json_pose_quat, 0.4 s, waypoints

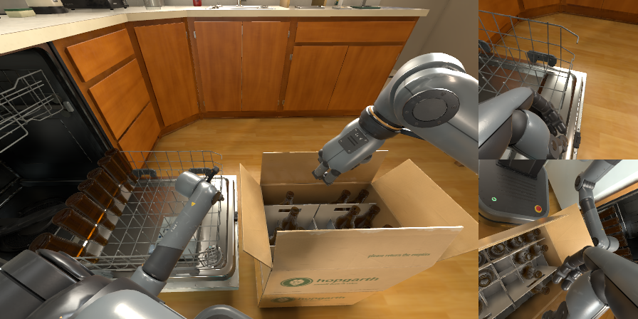R 498 -58 684, 49 -11 -86, -58 70 -42, 41, tips 17 18 124, 26 76 125, 6 76 125, -13 40 66. L 513 291 370, 24 -56 -79, -49 -77 40, 4, tips 18 -40 121, 25 -58 124, 6 -63 124, -13 -40 65. Base. Head 24 42. Camera 127 34 994, 68 30 -67, 41 -91 0
{"right": {"position": [0.498, -0.058, 0.684], "rotation": [0.215, -0.358, 0.896, -0.150], "gripper": 0.041, "thumb": [0.017, 0.018, 0.124], "index": [0.026, 0.076, 0.125], "middle": [0.006, 0.076, 0.125], "ring": [-0.013, 0.040, 0.066]}, "left": {"position": [0.513, 0.291, 0.370], "rotation": [0.263, 0.922, -0.209, 0.192], "gripper": 0.004, "thumb": [0.018, -0.040, 0.121], "index": [0.025, -0.058, 0.124], "middle": [0.006, -0.063, 0.124], "ring": [-0.013, -0.040, 0.065]}, "base": [0.000, 0.000, 0.000], "head": [0.420, 0.732]}

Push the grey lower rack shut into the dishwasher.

{"right": {"gripper": 0.042}, "left": {"position": [0.539, 0.236, 0.304], "rotation": [0.275, 0.915, -0.223, 0.195], "gripper": 0.013, "thumb": [0.017, -0.032, 0.124], "index": [0.025, -0.062, 0.124], "middle": [0.006, -0.062, 0.124], "ring": [-0.013, -0.040, 0.067]}, "head": [0.417, 0.735]}
